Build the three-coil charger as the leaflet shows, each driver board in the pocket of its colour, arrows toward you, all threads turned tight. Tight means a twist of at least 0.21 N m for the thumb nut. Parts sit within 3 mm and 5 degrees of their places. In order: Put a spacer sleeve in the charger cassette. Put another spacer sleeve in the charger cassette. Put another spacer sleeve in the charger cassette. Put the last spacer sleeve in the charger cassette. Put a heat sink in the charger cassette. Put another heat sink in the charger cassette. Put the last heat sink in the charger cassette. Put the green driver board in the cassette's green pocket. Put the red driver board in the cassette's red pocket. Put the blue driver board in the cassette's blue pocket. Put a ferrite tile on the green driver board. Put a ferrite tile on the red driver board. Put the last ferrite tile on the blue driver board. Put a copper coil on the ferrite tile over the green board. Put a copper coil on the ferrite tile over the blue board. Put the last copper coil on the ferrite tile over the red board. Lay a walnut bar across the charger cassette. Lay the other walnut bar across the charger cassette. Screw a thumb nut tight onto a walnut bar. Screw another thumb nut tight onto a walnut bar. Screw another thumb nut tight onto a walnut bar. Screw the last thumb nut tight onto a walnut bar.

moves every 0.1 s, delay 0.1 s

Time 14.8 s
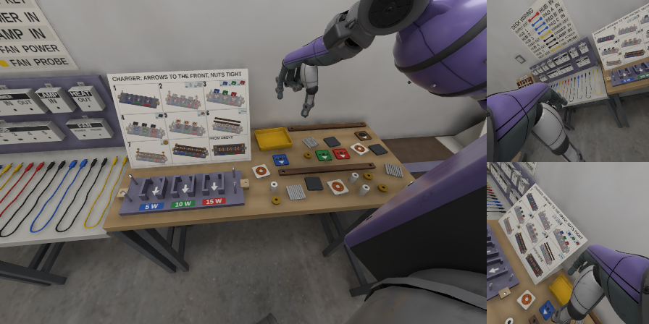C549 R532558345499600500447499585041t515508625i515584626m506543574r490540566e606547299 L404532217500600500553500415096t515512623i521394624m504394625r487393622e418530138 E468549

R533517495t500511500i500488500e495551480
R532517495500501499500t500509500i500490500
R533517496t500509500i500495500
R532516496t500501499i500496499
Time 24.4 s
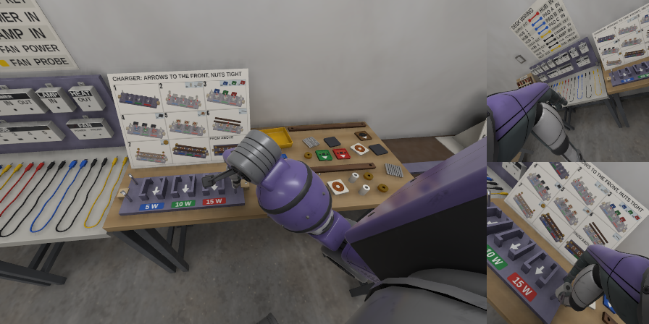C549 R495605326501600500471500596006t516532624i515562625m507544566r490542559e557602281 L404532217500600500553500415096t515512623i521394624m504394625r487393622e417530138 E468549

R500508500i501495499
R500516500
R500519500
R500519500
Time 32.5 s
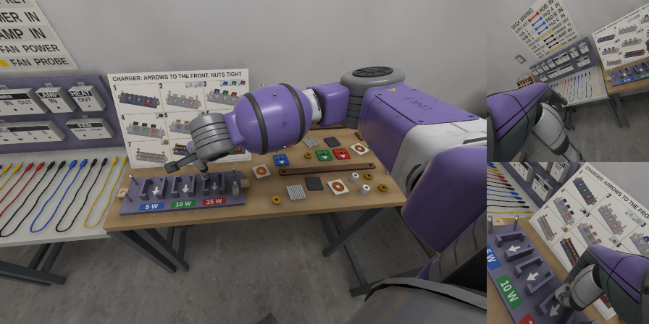C549 R466602332501600499452501588007t515531624i515561626m506544565r490542558e548545330 L404531217500600500553500415096t515512623i521394624m504394625r487393622e417530138 E468549

R450495490e449502498
R450495488i501494498e449501494
R451495487501501501500t501507498i501493498e451500491
R452495485t501508498i501492498m500500499r500501499e452499487
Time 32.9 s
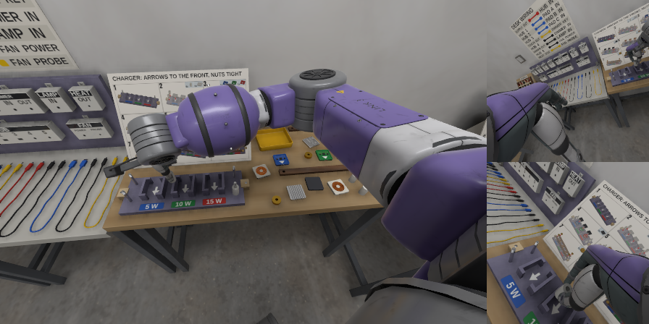C549 R444600327501600499452501588007t515531624i515561626m506544566r490541559e525545327 L404532217500600500553500415096t515512623i521394624m504394625r487393622e417530138 E468549

R452496484t501509497i501491497m500500498r500501498e453499484
R452495485t501510497i502490496r500501498
R461500488t501511497i502489496m500500498r500501498
R472502492
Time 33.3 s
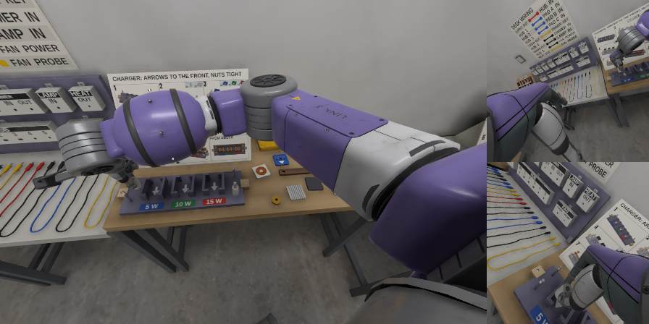C549 R423598321501600499453501588006t515531624i516560625m507544564r490543557e506545319 L404532217500600500553500415096t515512623i521394624m504394625r487393622e417530138 E468549

R486503496
R496501499t501510498i501491498m500501499
Rt501506499i500495499
Rt501505499i500495499m500500501r500499501
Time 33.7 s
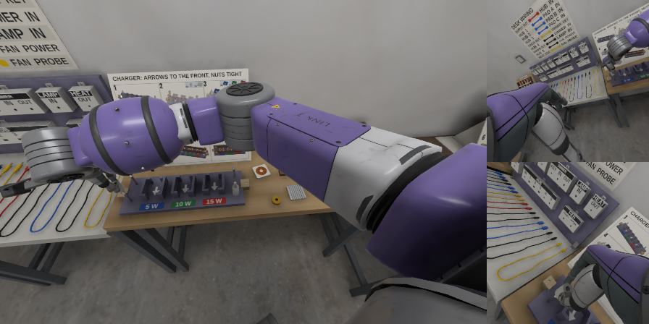C549 R417599319500600500453500588007t515531624i516561626m507545563r490543556e503546317 L404531217500600500553500415096t515512623i521394624m504394625r487393622e417530138 E468549

Rm500499503r500499502
R500502500500499499500
R500504501r500500502
R500506501
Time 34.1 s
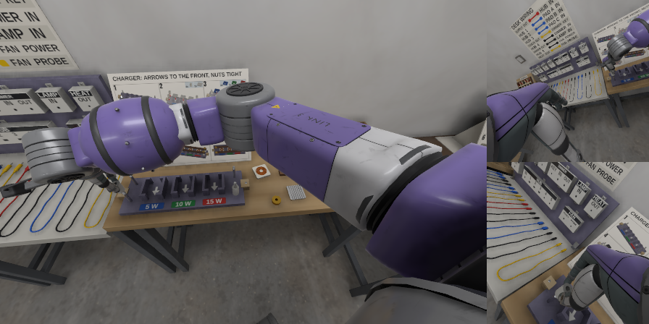C549 R417600319501600500452501588007t515531624i515561626m507544565r490542558e502546317 L404531217500600500553500415096t515512623i521394624m504394625r487393622e417530138 E468549

R500506500
R500505499
R500504500
R500505500
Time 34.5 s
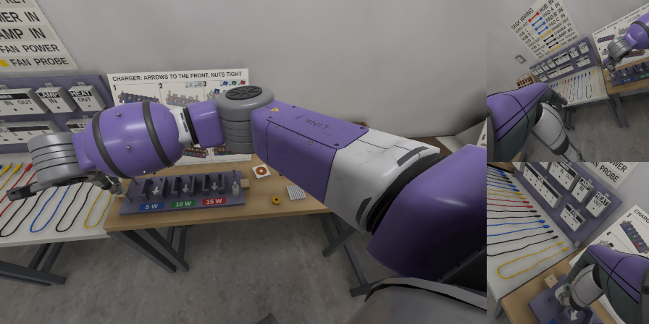C549 R418602319501600500452501588007t515531624i515561626m507544566r490542559e503547316 L404531217500600500553500415096t515512623i521394624m504394625r487393622e417530138 E468549

R500505500500500499500
R500505500
R500505500
hold
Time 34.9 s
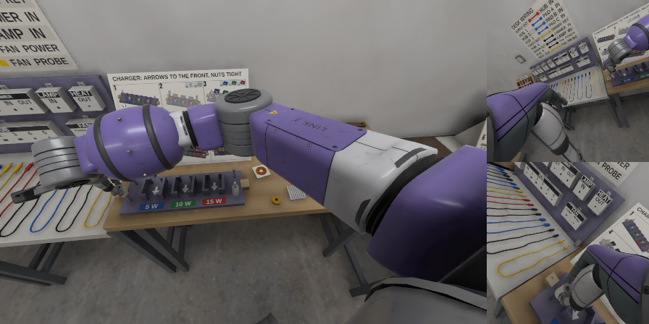C549 R417604319502600500452501588007t515531624i515561626m507544566r490542559e502548316 L404531217500600500553500415096t515512623i521394624m504394625r487393622e417530138 E468549

R500500500t501506498i501493498m500500501
Rt501507498r500500499
Rm500500499
hold
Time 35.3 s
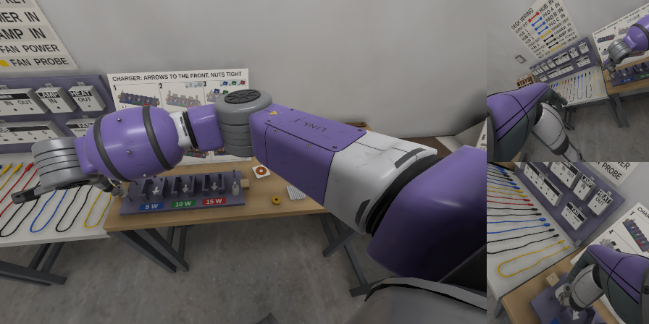C549 R417604319502600500452501588006t515531624i515561626m507544566r490542559e502548316 L404532217500600500553500415096t515512623i521394624m504394625r487393622e417530138 E468549

hold
hold
Rt501505499i501495498
R500500501501500500500m500500501
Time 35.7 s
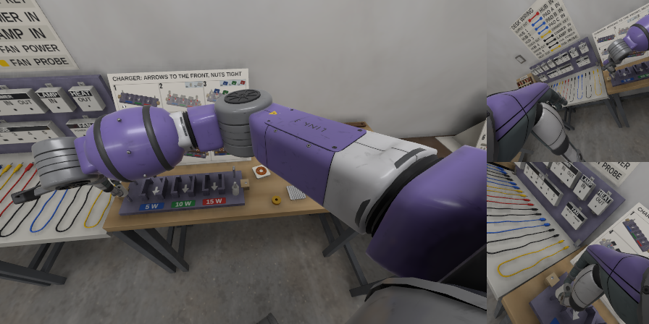C549 R417604319502600500452501588007t515531624i515561626m507544565r490542558e502548316 L404531217500600500553500415096t515512623i521394624m504394625r487393622e417530138 E468549

R500501502r500500501
R500501502
hold
hold
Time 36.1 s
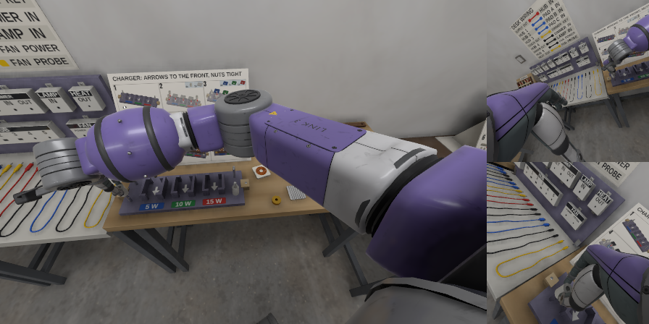C549 R417604320502600501452500588007t515531624i516561625m507544566r490542559e502548316 L404531217500600500553500415096t515512623i521394624m504394625r487393622e417530138 E468549

R500500499
R500501498
R500501498
R500500498
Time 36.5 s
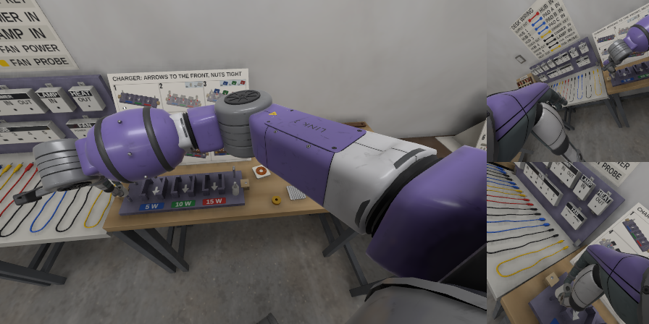C549 R418605319502600501452500588007t515531624i516561625m507544566r490542559e502549316 L404531217500600500553500415096t515512623i521394624m504394625r487393622e417530138 E468549

R500500498
hold
R500501500
R500501501
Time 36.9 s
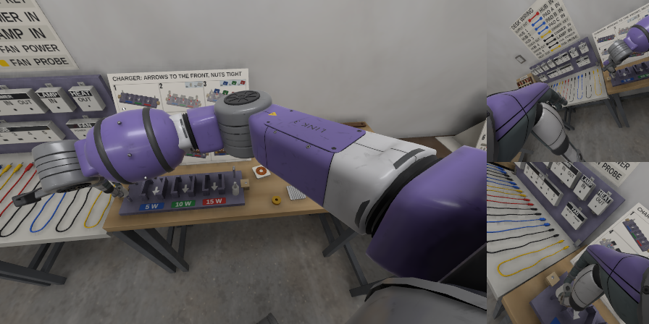C549 R418605319502600501452500588007t515531624i516561625m507544566r490542559e502549316 L404531217500600500553500415096t515512623i521394624m504394625r487393622e417530138 E468549

R500501502
hold
hold
R500501500
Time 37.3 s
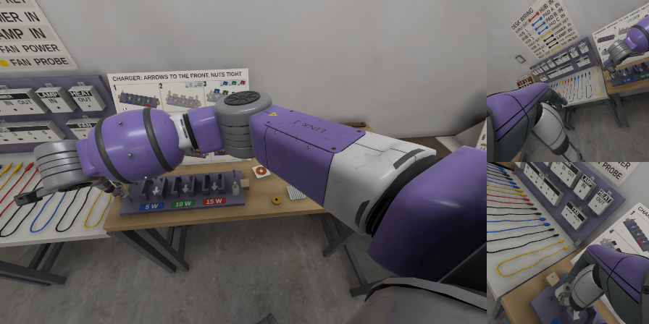C549 R417605319502600501452500588007t515531624i516561625m507544566r490542559e502549316 L404531217500600500553500415096t515512623i521394624m504394625r487393622e417530138 E468549

R500508500
R500515499
R500518499
R500518500499500500500
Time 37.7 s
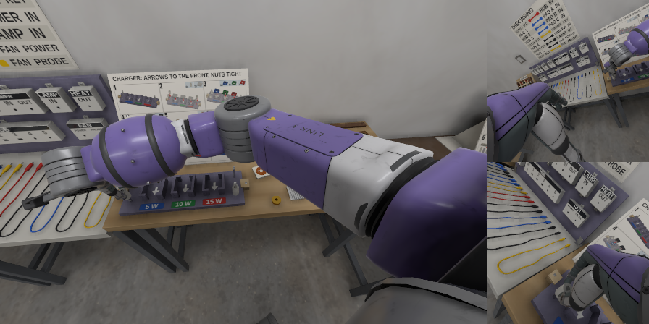C549 R417610319502600501452500588007t515531624i516561625m507544566r490542559e502552314 L404531217500600500553500415096t515512623i521394624m504394625r487393622e417530138 E468549

R500513500
R500506500500500500500
R500503500
hold
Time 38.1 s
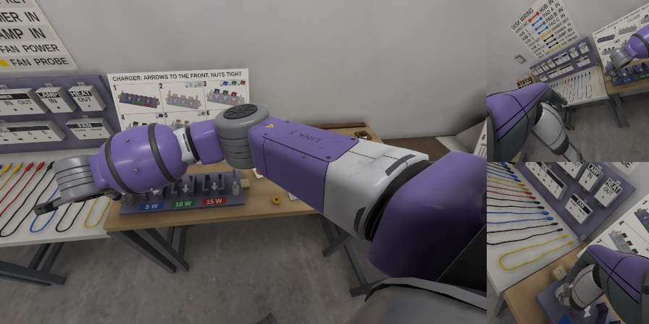C549 R418614319502600500452501588007t515531624i516561625m507544566r490542559e502554314 L404531217500600500553500415096t515512623i521394624m504394625r487393622e417530138 E468549

hold
hold
R500499500t500502499i500497499
R500498500t499500500i500499500
Rt500499500i500501500
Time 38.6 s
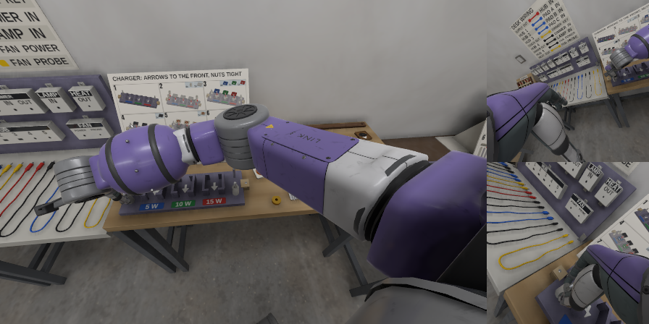C549 R417614319502600500452501588007t515531624i515561625m507544566r490542559e502554314 L404531217500600500553500415096t515512623i521394624m504394625r487393622e417530138 E468549

Rt500498500i500502500
Rt501498500i500502500
Rt501497500i500503500
Rt500498500i500503500m500500502r500499502
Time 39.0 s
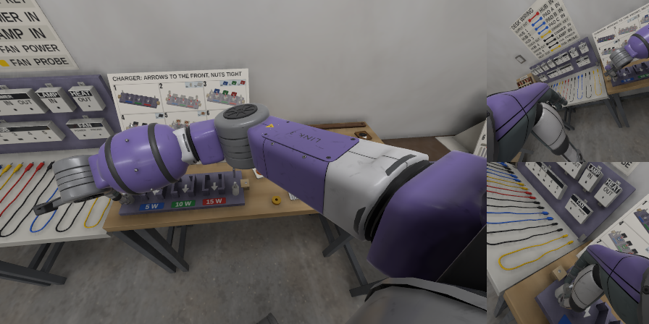C549 R417614319502600500452501588011t515528624i516564625m507544566r490542559e502554314 L404531217500600500553500415096t515512623i521394624m504394625r487393622e417530138 E468549

R500499500i500503500m500498504r500498504
R500490500t500497500i500504500m500499504r500499505
R502479500m500499504r500499504e501487506
R512470502t500498500r500500503e511482513
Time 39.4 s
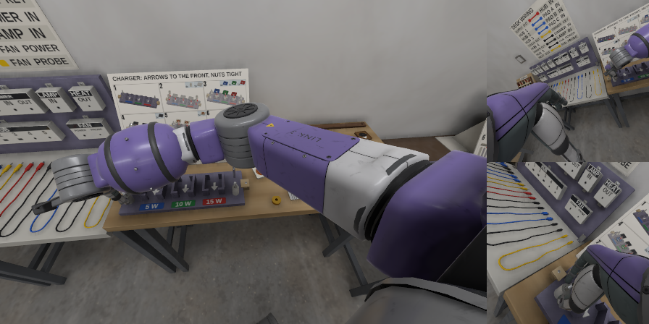C549 R418611319502600500452501588015t515526624i516568625m507543570r490541564e502551315 L404531217500600500553500415096t515512623i521394624m504394625r487393622e417530138 E468549

R525466505500499500500i499501500m499501504e523482519
R538474507500498500500r500500501e535488522
R547487508e544494522
R552496509499498499500e549498519
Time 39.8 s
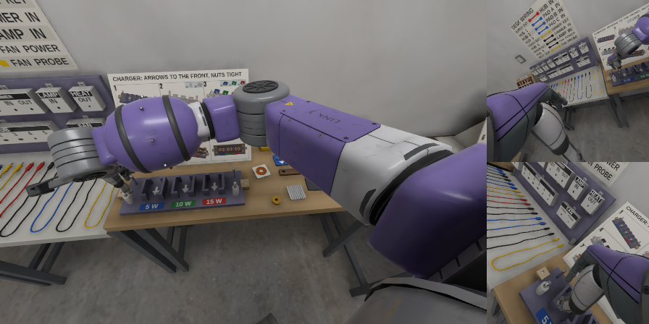C549 R430599321502600501451500587017t515525624i515570625m506543574r490540566e517546324 L404532217500600500553500415096t515512623i521394624m504394625r487393622e418530138 E468549

R552502508499498499500e550500515
R553505508500498500500e553500511
R553506509e554499507
R552505509500499499500e554498503
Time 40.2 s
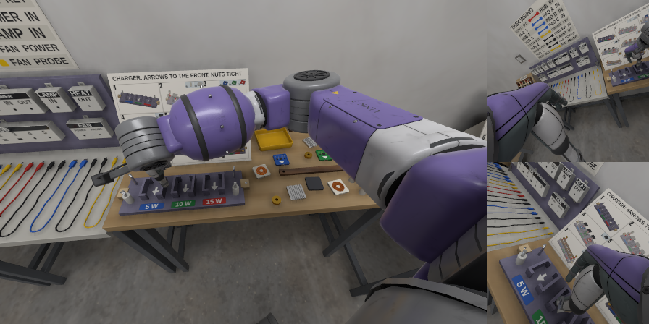C549 R453599325501600501448500586017t515525624i515570625m506544574r490540566e540545329 L404531217500600500553500415096t515512623i521394624m504394625r487393622e417530138 E468549

R552505508499498499500e555497499
R551505507499498500500e555496494
R553505506e557496489
R553505505500498500500e557494484
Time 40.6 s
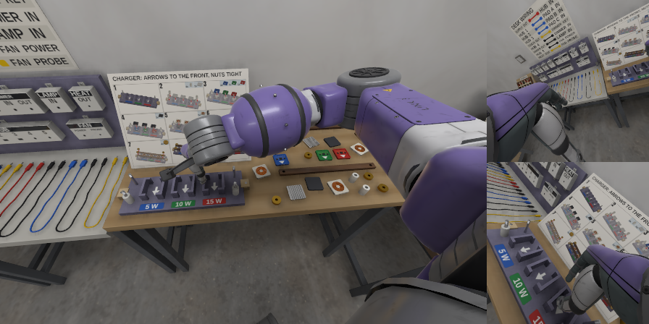C549 R476601329501600500446501584017t515525624i515570625m506544574r490540566e565544327 L404532217500600500553500415096t515512623i521394624m504394625r487393622e417530138 E468549

R553505504e557490480
R552504503
R553504502499498500500
R553505502
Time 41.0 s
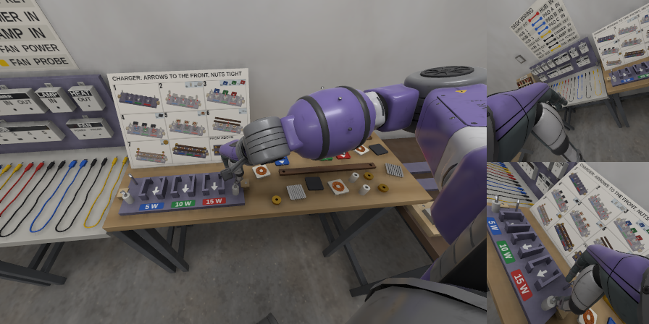C549 R500603330501600500444500583017t515525624i515570625m506544574r490540566e591539315 L404531217500600500553500415096t515512623i521394624m504394625r487393622e417530138 E468549

R552505502500499500500
R553505501500498499500
R553504501
R552504500500499500500
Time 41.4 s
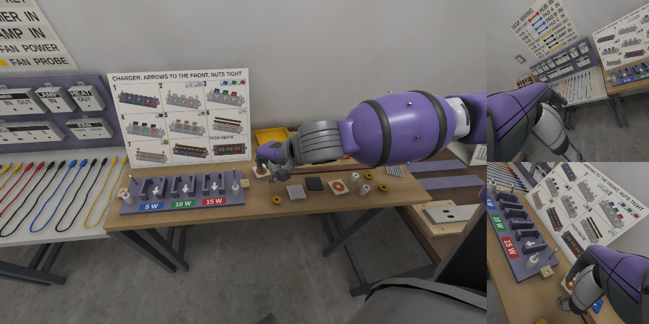C549 R523605331501600500442501581017t515525624i515570625m506544574r490540566e610531297 L404531217500600500553500415096t515512623i521394624m504394625r487393622e417530138 E468549

R552505500500499500500
R552504500500498500500e520480455
R552504500
R551505499500499501500
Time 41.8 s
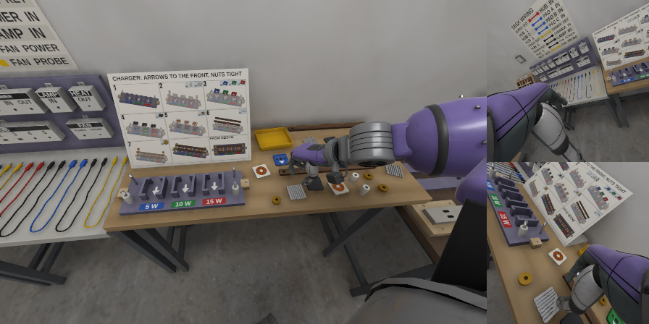C549 R546607331501600501440500580017t515525624i515570625m506544574r490540566e619522277 L404532217500600500553500415096t515512623i521394624m504394625r487393622e417530138 E468549

R553505498499498500500
R551504498
R549504499500499500500
R544504499
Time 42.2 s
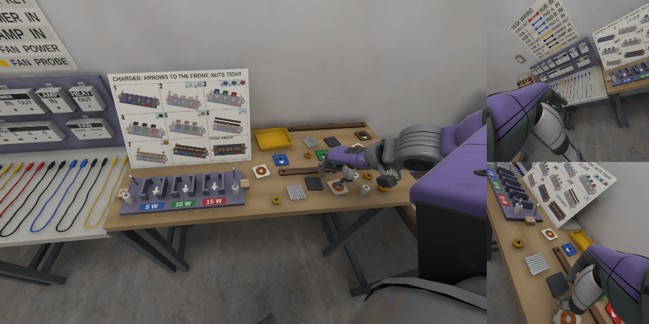C549 R569609330501600500438501579017t515525624i515570625m506544574r490540566e618507272 L404532217500600500553500415096t515512623i521394624m504394625r487393622e417530138 E468549

R543504499501498500500
R539504498500498500500
R538503497
R532503497500499500500
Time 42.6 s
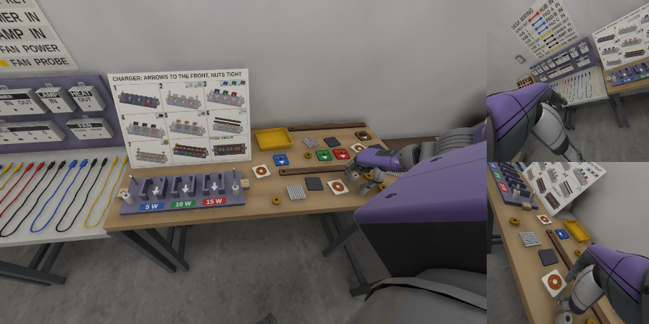C549 R588611330501600500437500577017t515525624i515570625m506544574r490540566e610497281 L404532217500600500553500415096t515512623i521394624m504394625r487393622e418530138 E468549

R517502498500499500500
hold
R500500500
hold
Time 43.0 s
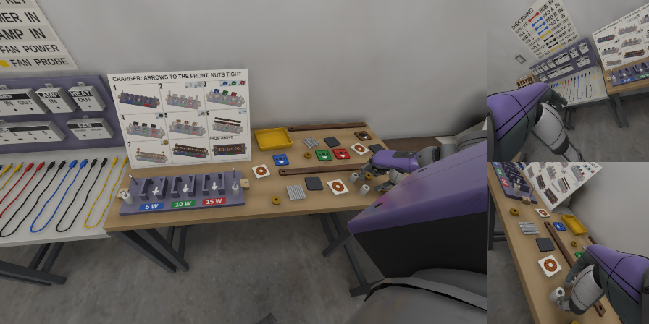C549 R594611329500600500436500577017t515525624i515570625m506544574r490540566e610496282 L404532217500600500553500415096t515512623i521394624m504394625r487393622e417530138 E468549

R500502500
R500507500
R499511500
R499513500
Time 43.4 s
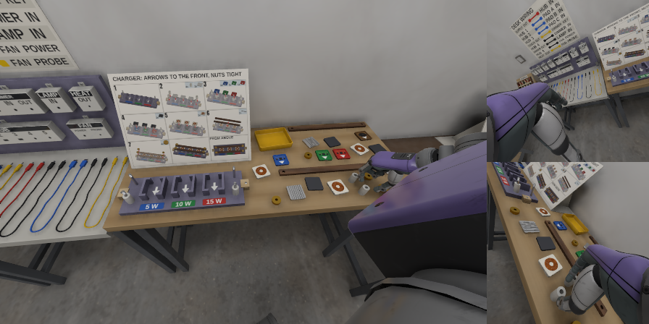C549 R594614329500600500436500577017t515525624i515570625m506544574r490540566e611499283 L404532217500600500553500415096t515512623i521394624m504394625r487393622e417530138 E468549

R501511500t500503500i500496500
R500508500t500504500i500495500
R500505500t500504500i500495500
Rt499504500i500494500
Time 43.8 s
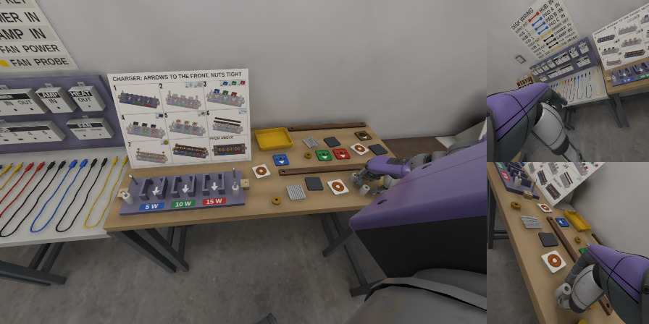C549 R594618329501600500436500577012t515528624i515566626m506544574r490540566e612502283 L404532217500600500553500415096t515512623i521394624m504394625r487393622e417530138 E468549

Rt499504500i500494500
Ri501494500
Rt500499500i500498500
Rt501504499i501495498m500500499r500500499
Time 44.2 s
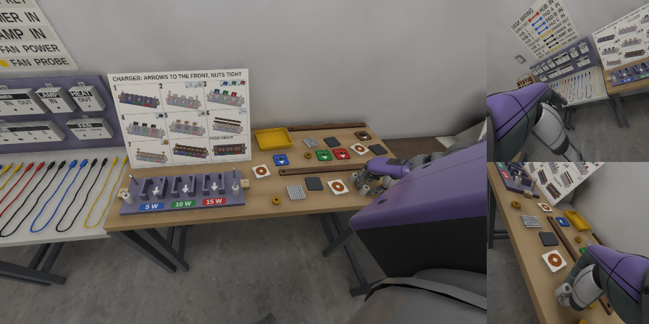C549 R594618329501600500436500577008t514530625i516561626m506544574r490540566e612502283 L404532217500600500553500415096t515512623i521394624m504394625r487393622e417530138 E468549

R500501500t501509498i501491497m500500497r500500497
Rt502512496i502490496
Rm500500497r500500497
R498497500t501512497i501489497m500500497r500500497
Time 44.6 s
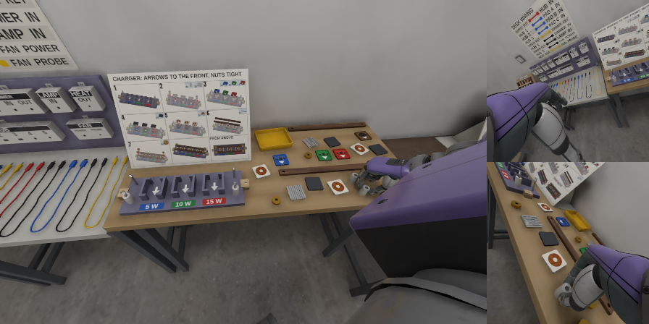C549 R594618329501600500436500577006t515531624i516560625m506544571r490540563e612503283 L404532217500600500553500415096t515512623i521394624m504394625r487393622e417530138 E468549

R493488501499501500500i501489497m500500497
R483482503499503500500m500500497r500500497
R467483505500504500500
R457487506501505500500m500500497r500501497
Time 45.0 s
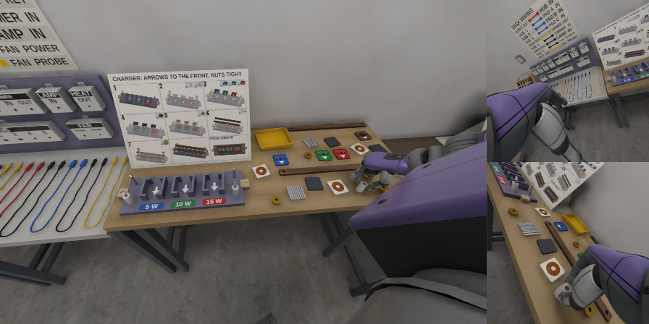C549 R586612330501600500439501579006t515531624i516560626m506544568r490540559e612499280 L404532217500600500553500415096t515512623i521394624m504394625r487393622e418530138 E468549

R460491504500504501500
R467494502499503501500m500500497r500501498e517532476
R470496504500503500500e512531486
R464495506500504500500m500500497r500501499e508532497
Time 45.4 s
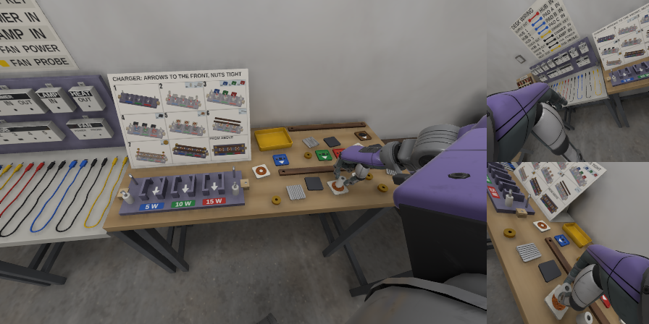C549 R570609332500600499443501582006t515531624i516560626m506544565r490542557e619512269 L404531217500600500553500415096t515512623i521394624m504394625r487393622e417530138 E468549

R453493506500506500500e504535509
R449492507501506500500
R449492507501506500500
R449492507500506500500
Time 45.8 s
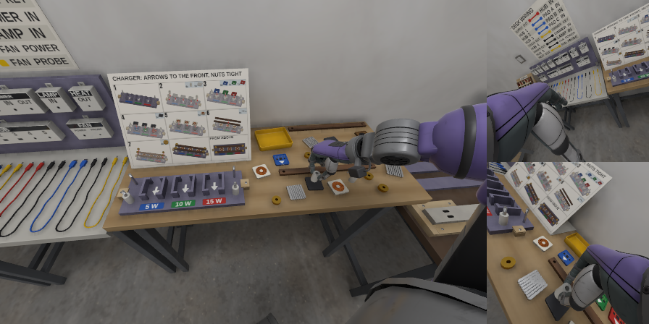C549 R549606335500600500451500587006t515531624i516560626m506544563r490542556e619525278 L404531217500600500553500415096t515512623i521394624m504394625r487393622e417530138 E468549

R448492507500506500500
R449492507500506500500
R449493506500506500500
R449493506500506500500
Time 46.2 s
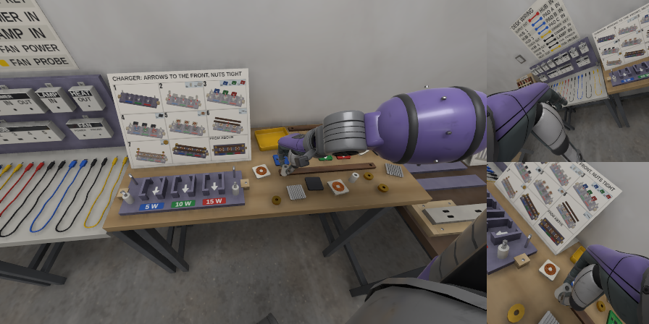C549 R526602338500600500459500591006t515531624i516560626m506544563r490542556e607532300 L404531217500600500553500415096t515512623i521394624m504394625r487393622e417530138 E468549

R449493506500506500500
R449493507500506500500e449506544
R448492507500506500500e446506539
R455495505501505500500e453507529
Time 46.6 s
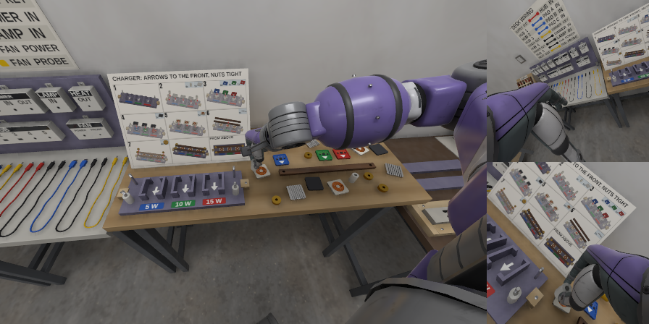C549 R503599341500600500468500595006t515531624i516560626m506544563r490542556e586536319 L404532217500600500553500415096t515512623i521394624m504394625r487393622e417530138 E468549

R465501503500503500500e462505520
R480502502
R493501501
hold
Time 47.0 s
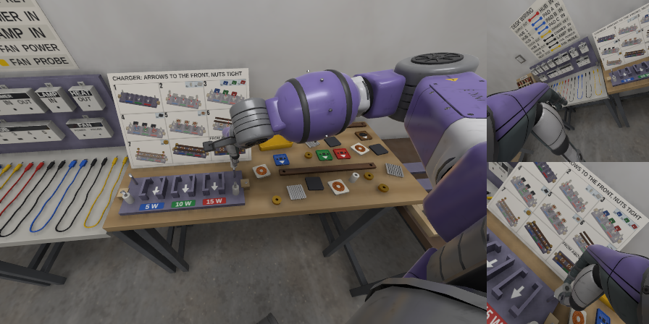C549 R493599341501600500471500596006t515531624i516560626m506544563r490542556e575537325 L404531217500600500553500415096t515512623i521394624m504394625r487393622e417530138 E468549

hold
hold
R501502500501501500500
R502504501
R501505501501500501500
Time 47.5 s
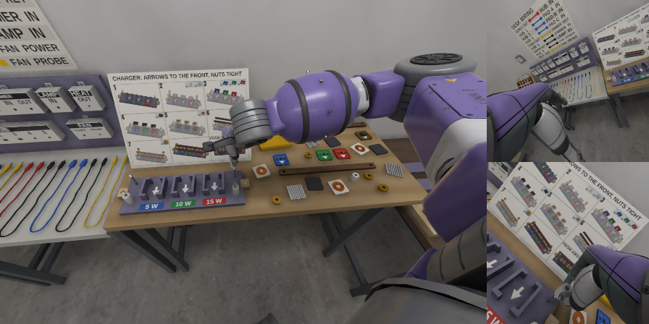C549 R494600342500600500471500596006t515531624i516560626m506544563r490542556e575538324 L404531217500600500553500415096t515512623i521394624m504394625r487393622e417530138 E468549

R500505501
R500505500500500500500
R500505500
R500505500
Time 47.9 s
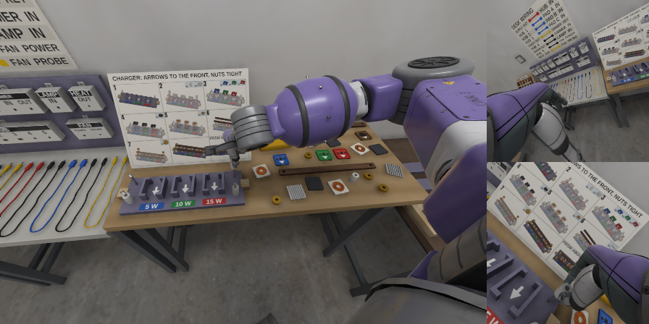C549 R494602342500600501471499596006t515531624i516560626m506544563r490542556e575539324 L404531217500600500553500415096t515512623i521394624m504394625r487393622e417530138 E468549

R500505500
R500505500
R500505500
R500504500
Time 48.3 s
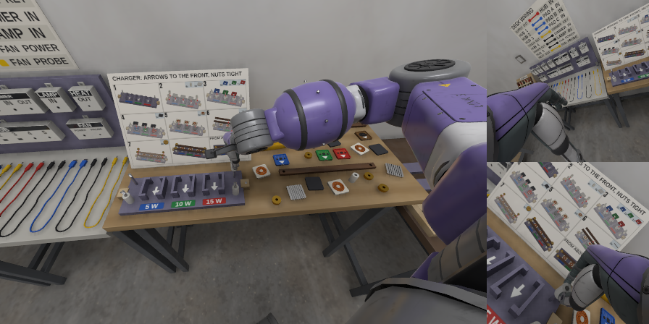C549 R494604342500600501471499596006t515531624i516560626m506544563r490542556e575540324 L404531217500600500553500415096t515512623i521394624m504394625r487393622e417530138 E468549

hold
hold
R500508500
R500516500500500499500
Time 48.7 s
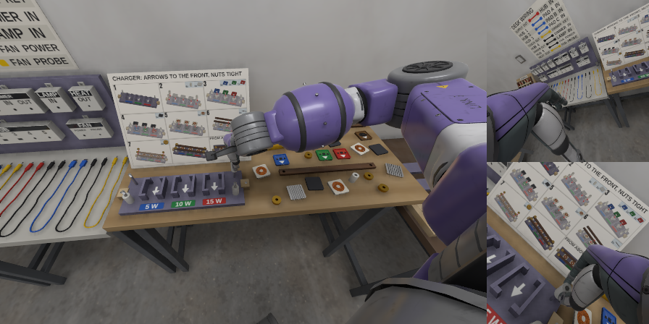C549 R494605342500600501471499596006t515531624i516560626m506544563r490542556e575541324 L404531217500600500553500415096t515512623i521394624m504394625r487393622e417530138 E468549

R499518500
R500518500
R500513500500499500500
R500507500
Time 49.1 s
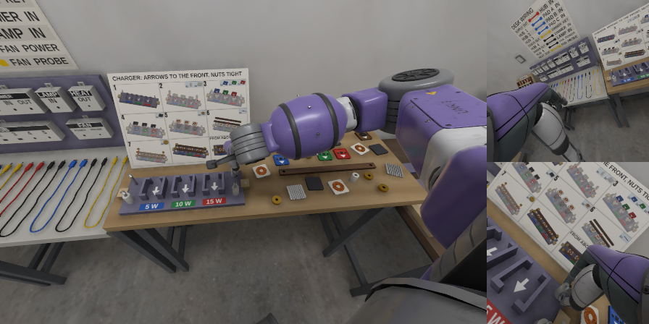C549 R494613342501600501471499596006t515531624i516560626m506544563r490542556e574544324 L404531217500600500553500415096t515512623i521394624m504394625r487393622e417530138 E468549

hold
hold
hold
Rt501506498i501494498
R500499500t499500500i500499500
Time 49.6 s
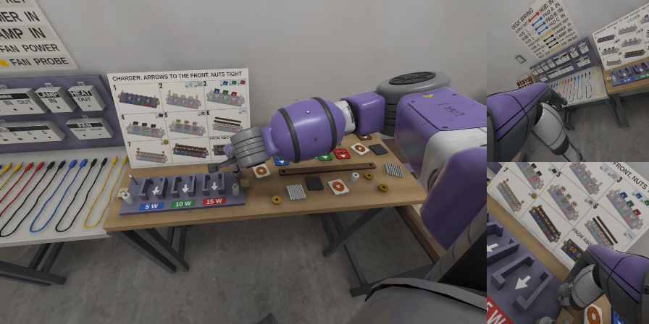C549 R494614342501600501470499596006t515531624i516560626m506544563r490542556e574545324 L404531217500600500553500415096t515512623i521394624m504394625r487393622e417530138 E468549

Rt500499500i500501500
Rt500499500i500502500
Rt501498500i500502500
Rt500497500i499503500
